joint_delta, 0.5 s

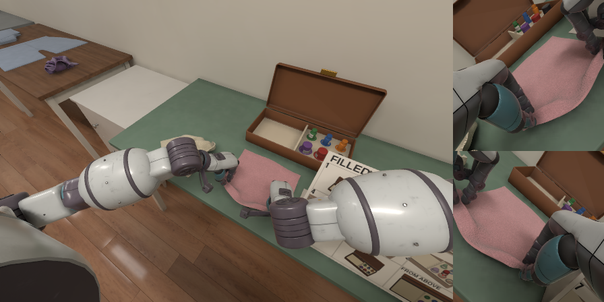R joints 107 31 -123 134 22 -83 116, 495 -12 43, 5 0 -100, 100 7 5, 0, tips 22 43 155, 25 65 155, 9 54 81. L joints 32 52 -33 131 33 -64 25, 538 174 43, 5 -3 -100, -88 47 -6, 0, tips 21 -47 155, 24 -68 156, 8 -54 83. Torso joints 489. Base. Head 22 49. Camera 183 29 651, 61 25 -76, 38 -93 0

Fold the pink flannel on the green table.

R590494582543646471476501t501522493i503482493m500502498 L565548564557607416536501t502480494i503520493m501499495 B500500500
